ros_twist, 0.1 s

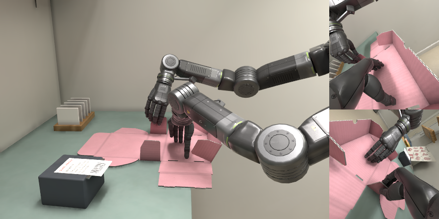R 656 -171 856, 25 2 -97, -7 100 0, 0, tips 16 42 124, 21 54 125, 4 55 125, -12 48 121, -28 51 109. L 543 -35 815, 1 -2 -100, -16 99 -2, 96, tips 15 10 123, 21 -105 124, 4 -106 125, -13 -107 122, -28 -104 103. Base. Camera 472 853 1200, 15 -95 -28, -99 -15 -1

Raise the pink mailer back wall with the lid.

right_twist: {linear: {x: 0.000, y: 0.000, z: 0.000}, angular: {x: 0.00, y: 0.00, z: 0.00}}
right_gripper: {position: 0.000}
right_thumb: {thumb_x: 0.000, thumb_y: 0.000, thumb_z: 0.000}
right_index: {index_x: 0.000, index_y: 0.000, index_z: 0.000}
right_middle: {middle_x: 0.000, middle_y: 0.000, middle_z: 0.000}
right_ring: {ring_x: 0.000, ring_y: 0.000, ring_z: 0.000}
right_little: {little_x: 0.000, little_y: 0.000, little_z: 0.000}
left_twist: {linear: {x: 0.000, y: 0.000, z: 0.000}, angular: {x: 0.00, y: 0.00, z: 0.00}}
left_gripper: {position: 0.096}
left_thumb: {thumb_x: 0.000, thumb_y: 0.000, thumb_z: 0.000}
left_index: {index_x: 0.000, index_y: 0.000, index_z: 0.000}
left_middle: {middle_x: 0.000, middle_y: 0.000, middle_z: 0.000}
left_ring: {ring_x: 0.000, ring_y: 0.000, ring_z: 0.000}
left_little: {little_x: 0.000, little_y: 0.000, little_z: 0.000}
cmd_vel: {linear: {x: 0.000, y: 0.000}, angular: {z: 0.00}}
